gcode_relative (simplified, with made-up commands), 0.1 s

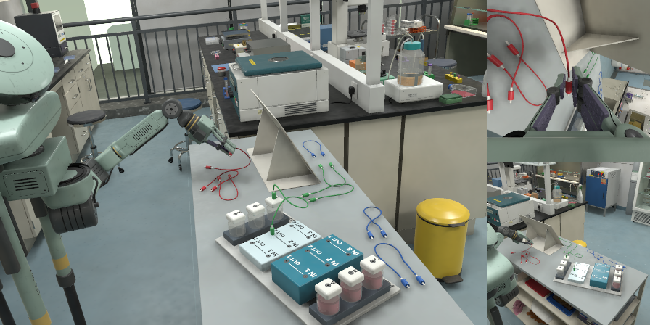R 680 381 144, 73 -17 -66, 60 -31 74, 11. Base. Camera 583 -1097 750, 9 91 -41, 99 -13 -8

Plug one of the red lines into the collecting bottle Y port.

G91 G1 X0.0 Y0.0 Z0.0 A0.0 B0.0 C0.0 S9.0
M100 (base) -3.1 -7.2 0.0
